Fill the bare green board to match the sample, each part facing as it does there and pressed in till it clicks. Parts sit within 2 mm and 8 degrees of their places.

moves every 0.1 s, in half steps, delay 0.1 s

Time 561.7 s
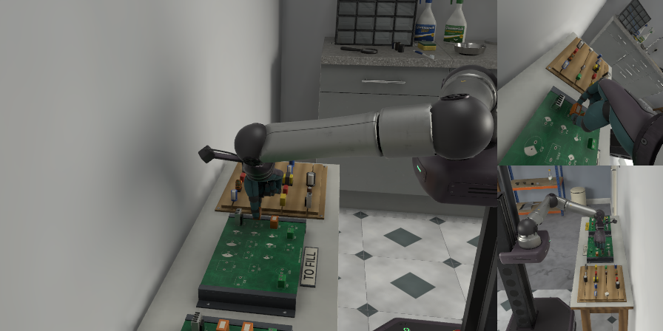C523 R504633501501600505516495599011t515528624i516564625m507545563r490542556l478542551e579562434

R503508501
hold
hold
hold
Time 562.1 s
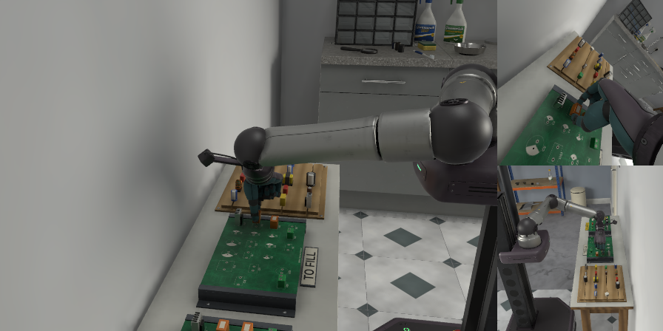C523 R503635501501600505516495599011t515528624i516564625m507545563r490542556l478542551e579564434

hold
hold
R501498502
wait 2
R502500504
R502502504
R502506504499500498500
R503508501
R503510501
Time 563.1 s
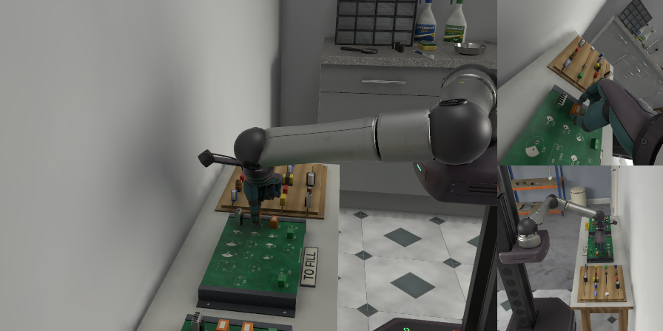C523 R503635501502600504516495599011t515528624i516564625m507545563r490542556l478542551e579564434

R503510501
R503510501
R503512501
hold
